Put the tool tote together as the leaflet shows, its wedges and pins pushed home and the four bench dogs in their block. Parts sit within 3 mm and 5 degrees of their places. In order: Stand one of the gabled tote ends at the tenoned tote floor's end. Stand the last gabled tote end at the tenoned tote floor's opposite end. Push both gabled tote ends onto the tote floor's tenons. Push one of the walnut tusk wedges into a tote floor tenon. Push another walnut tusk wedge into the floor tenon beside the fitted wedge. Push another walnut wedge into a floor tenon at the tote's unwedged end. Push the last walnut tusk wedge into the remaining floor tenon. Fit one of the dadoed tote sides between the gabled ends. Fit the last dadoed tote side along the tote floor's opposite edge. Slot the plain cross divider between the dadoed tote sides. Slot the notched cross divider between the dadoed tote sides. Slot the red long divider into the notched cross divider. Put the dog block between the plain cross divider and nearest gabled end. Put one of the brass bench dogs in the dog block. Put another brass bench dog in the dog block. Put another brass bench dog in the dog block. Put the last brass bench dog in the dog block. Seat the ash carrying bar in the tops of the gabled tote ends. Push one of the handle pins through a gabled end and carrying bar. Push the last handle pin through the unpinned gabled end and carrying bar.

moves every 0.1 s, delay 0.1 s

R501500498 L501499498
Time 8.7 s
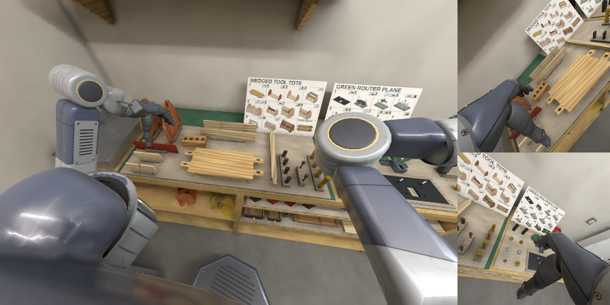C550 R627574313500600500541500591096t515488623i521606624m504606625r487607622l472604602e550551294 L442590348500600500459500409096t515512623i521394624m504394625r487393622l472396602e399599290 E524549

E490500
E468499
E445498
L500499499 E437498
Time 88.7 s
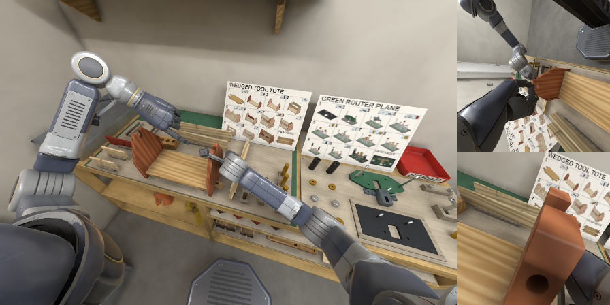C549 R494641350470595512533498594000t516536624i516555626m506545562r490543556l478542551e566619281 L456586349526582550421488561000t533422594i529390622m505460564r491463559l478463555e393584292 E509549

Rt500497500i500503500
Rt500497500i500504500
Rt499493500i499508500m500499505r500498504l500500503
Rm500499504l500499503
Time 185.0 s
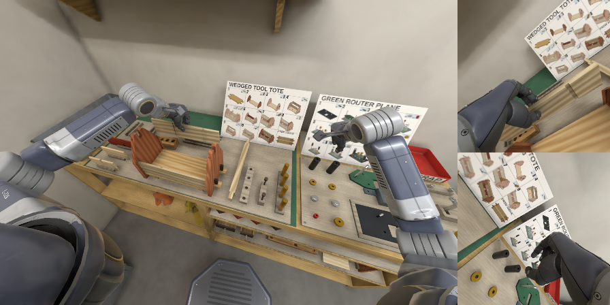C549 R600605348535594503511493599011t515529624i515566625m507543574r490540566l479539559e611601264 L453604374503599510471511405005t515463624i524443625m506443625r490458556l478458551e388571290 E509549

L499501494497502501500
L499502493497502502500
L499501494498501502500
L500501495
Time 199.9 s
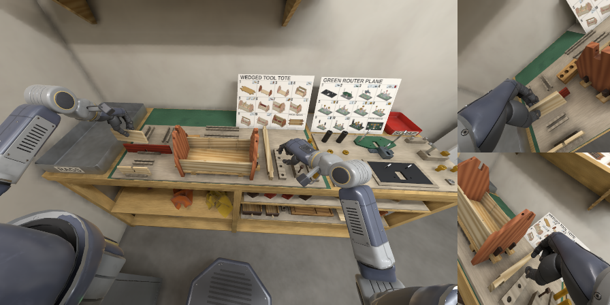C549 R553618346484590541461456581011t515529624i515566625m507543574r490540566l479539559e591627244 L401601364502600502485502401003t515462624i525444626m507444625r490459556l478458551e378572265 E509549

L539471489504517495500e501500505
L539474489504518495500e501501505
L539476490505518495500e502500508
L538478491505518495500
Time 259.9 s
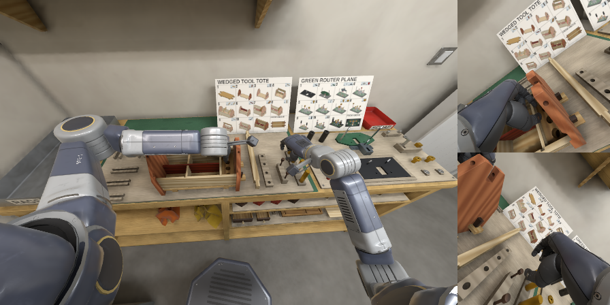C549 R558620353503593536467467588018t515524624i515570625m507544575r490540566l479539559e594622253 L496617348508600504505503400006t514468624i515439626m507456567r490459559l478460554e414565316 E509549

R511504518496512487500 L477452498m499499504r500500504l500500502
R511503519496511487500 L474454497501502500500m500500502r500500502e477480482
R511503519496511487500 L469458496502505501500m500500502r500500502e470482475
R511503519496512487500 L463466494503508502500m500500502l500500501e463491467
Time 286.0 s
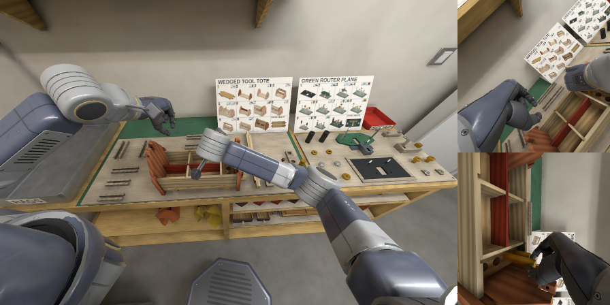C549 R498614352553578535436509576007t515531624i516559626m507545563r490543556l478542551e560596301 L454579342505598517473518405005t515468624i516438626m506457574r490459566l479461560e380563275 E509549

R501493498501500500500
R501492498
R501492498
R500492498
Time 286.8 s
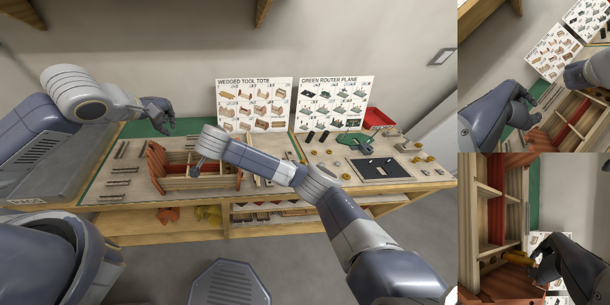C549 R498610351553577535436509576007t515531624i516559626m507545563r490543556l478542551e559594302 L454579342505598517473518405005t515468624i516438626m506457574r490459566l479461560e380563274 E509549

R501506496502500501500
R502509497
R502509498
R501506499
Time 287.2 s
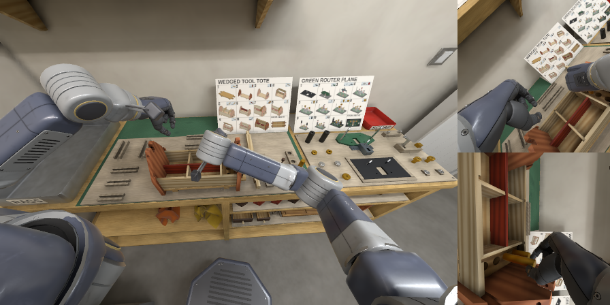C549 R498613350552577536436507576007t515531624i516559626m507545563r490543556l478542551e560596301 L454579342505598517473518405005t515468624i516438626m506457574r490459566l479461560e380563275 E509549

hold
hold
R500499499
R501496499
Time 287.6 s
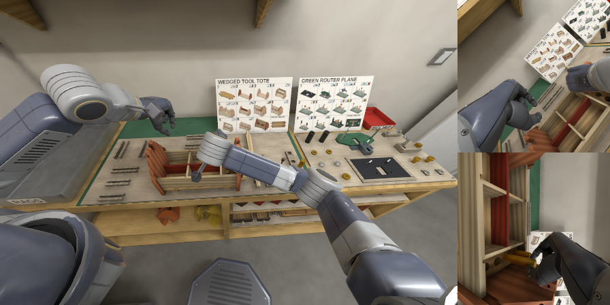C549 R498614351552577537436507577006t514531624i516559626m507545563r490543556l478542551e561597301 L454579342505598517473518405005t515468624i516438626m506457574r490459566l479461560e380563275 E509549

R501494499
R501492499
R500492499500500501500
R500492499
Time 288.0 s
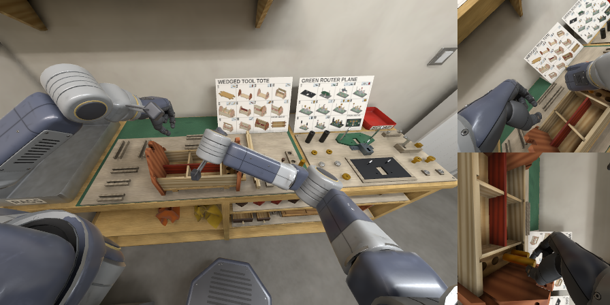C549 R498612351552577536436507576007t515531624i516559626m507545563r490543556l478542551e560596301 L454579342505598517473518405005t515468624i516438626m506457574r490459566l479461560e380563274 E509549

hold
hold
hold
R502500499502500500500
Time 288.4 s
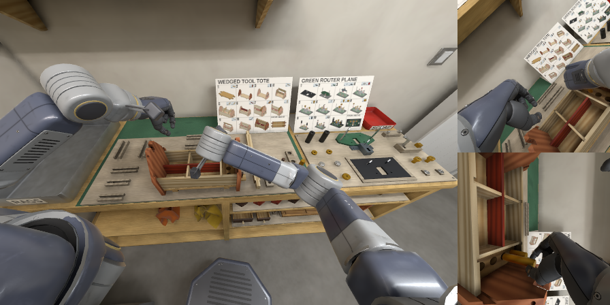C549 R497610351551578536436507576007t515531624i516559626m507545563r490543556l478542551e560595301 L454579342505598517473518405005t515468624i516438626m506457574r490459566l479461560e380563274 E509549

R502502499503500499500t502514496
R501503499503500499500
R501503499503500499500
R501502499503500499500
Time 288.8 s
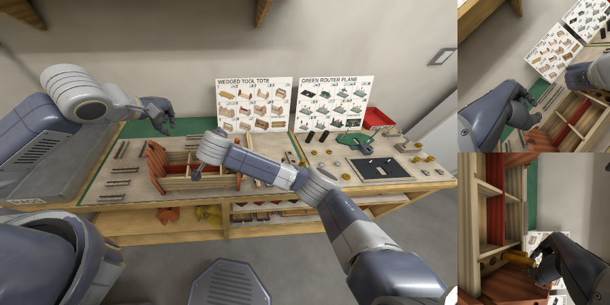C549 R498612351552576539436505577007t516531624i516559626m507545563r490543556l478542551e560596301 L454579342505598517473518405005t515468624i516438626m506457574r490459566l479461560e380563275 E509549

R501502500502500499500
R501501499
R501500498501500500500
hold
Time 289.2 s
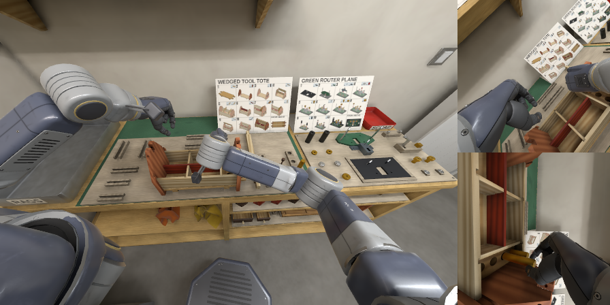C549 R498613352553574541436504577007t516531624i516559626m507545563r490543556l478542551e561597300 L454579342505598517473518405005t515468624i516438626m506457574r490459566l479461560e380563274 E509549

hold
R502499499
R503499500
R503500499
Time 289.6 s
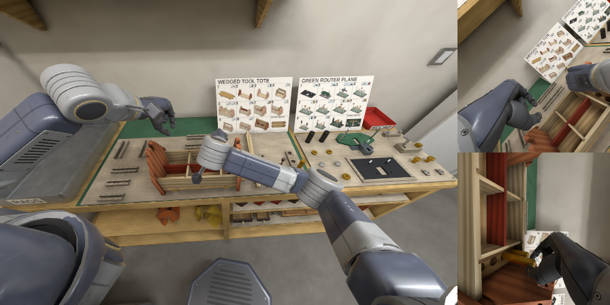C549 R498613352553574541436503577007t516531624i516559626m507545563r490543556l478542551e561597300 L454579342505598517473518405005t515468624i516438626m506457574r490459566l479461560e380563275 E509549

hold
R501502499
R501504499
R501503499
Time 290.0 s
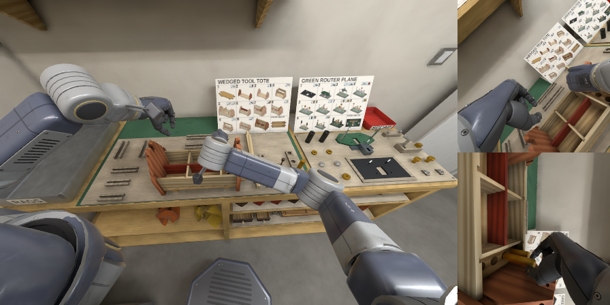C549 R499614352553574541436503577007t516531624i516559626m507545563r490543556l478542551e562597300 L454579342505598517473518405005t515468624i516438626m506457574r490459566l479461560e380563275 E509549

hold
hold
hold
R500506498500500499500
R500512498e501502498
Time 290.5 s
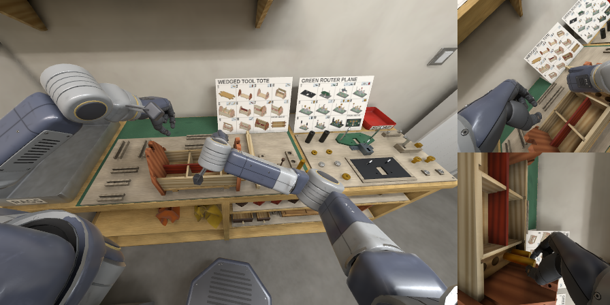C549 R499615352553574541436503577007t516531624i516559626m507545563r490543556l478542551e562598300 L454579342505598517473518405005t515468624i516438626m506457574r490459566l479461560e380563274 E509549

R499515498500500499500e501503498
R500514499500500499500
R500508498
hold
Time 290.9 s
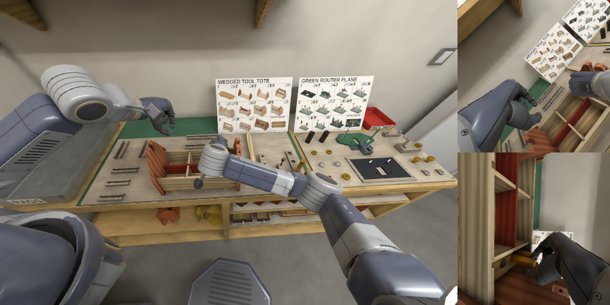C549 R498621352555573541436505577007t516531624i516559626m507545563r490543556l478542551e562600299 L454579342505598517473518405005t515468624i516438626m506457574r490459566l479461560e380563274 E509549

hold
R501499499
R501500499t501511497i502490497
Rt500504499i500496499
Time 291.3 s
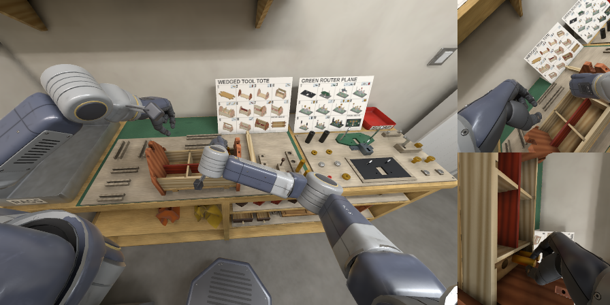C549 R498622352554573541436505577007t516531624i516559626m507545563r490543556l478542551e562600298 L454579342505598517473518405005t515468624i516438626m506457574r490459566l479461560e380563275 E509549

Rt500499500i500501500
Rt500498500i499502500
Rt500497500i499503500
Rt501496500i500504500
hold
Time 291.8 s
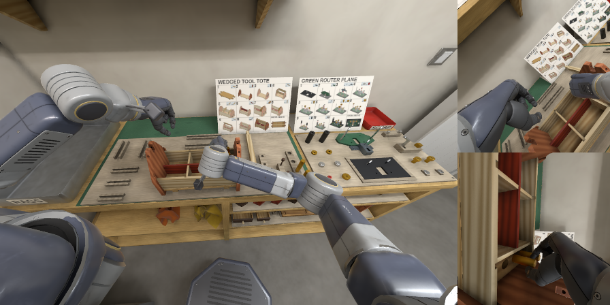C549 R498622352555573541436505577011t515528624i515563626m507545563r490543556l478542551e562600298 L454579342505598517473518405005t515468624i516438626m506457574r490459566l479461560e380563275 E509549

Rt500499500i500504499m500499504r500499502l500500502
Rt499501500r500498506l500499503
Ri500502500m500499508r500499505l501497504
R501497499m500500505l501498505
